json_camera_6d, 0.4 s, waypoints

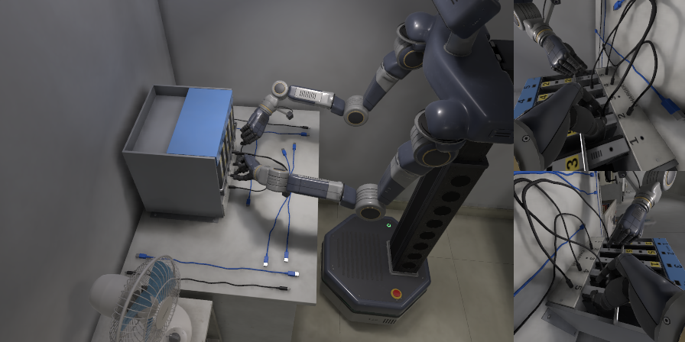R -53 -125 1548, -71 45 54, -5 73 -68, 10, tips 15 29 124, 15 64 125, 6 44 74, -10 40 66, -22 39 59. L -73 14 1438, -78 31 54, -12 78 -62, 0, tips 14 -36 124, 16 -58 126, 7 -44 65, -10 -42 58, -22 -41 52. Base. Camera 1234, -2 -64 -77
{"right": {"position": [-0.053, -0.125, 1.548], "rotation": [0.701, 0.509, 0.499, -0.049, 0.733, -0.678], "gripper": 0.010, "thumb": [0.015, 0.029, 0.124], "index": [0.015, 0.064, 0.125], "middle": [0.006, 0.044, 0.074], "ring": [-0.010, 0.040, 0.066], "little": [-0.022, 0.039, 0.059]}, "left": {"position": [-0.073, 0.014, 1.438], "rotation": [0.615, 0.546, 0.569, -0.118, 0.777, -0.619], "gripper": 0.000, "thumb": [0.014, -0.036, 0.124], "index": [0.016, -0.058, 0.126], "middle": [0.007, -0.044, 0.065], "ring": [-0.010, -0.042, 0.058], "little": [-0.022, -0.041, 0.052]}, "base": [0.000, 0.000, 0.000]}

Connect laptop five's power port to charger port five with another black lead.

{"right": {"position": [-0.053, -0.125, 1.548], "rotation": [0.702, 0.509, 0.499, -0.049, 0.733, -0.678], "gripper": 0.010, "thumb": [0.015, 0.029, 0.124], "index": [0.015, 0.064, 0.125], "middle": [0.006, 0.044, 0.074], "ring": [-0.010, 0.040, 0.066], "little": [-0.022, 0.039, 0.059]}, "left": {"position": [-0.074, 0.014, 1.437], "rotation": [0.615, 0.546, 0.569, -0.117, 0.777, -0.619], "gripper": 0.000, "thumb": [0.015, -0.045, 0.121], "index": [0.017, -0.048, 0.123], "middle": [0.007, -0.044, 0.065], "ring": [-0.010, -0.042, 0.057], "little": [-0.022, -0.041, 0.052]}, "base": [0.000, 0.000, 0.000]}
